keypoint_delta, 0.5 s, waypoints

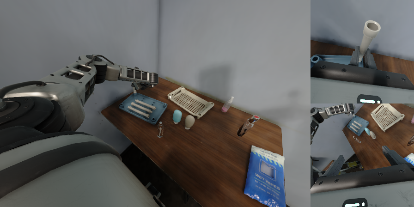R 318 155 111, -54 62 56, 84 34 43, 110. L -149 403 620, -65 53 55, 64 -1 77, 16. Base. Head 39 43. Camera 507, 0 69 73, 100 0 0

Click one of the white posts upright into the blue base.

R500500500 L500510500490500488510500512 B500500500
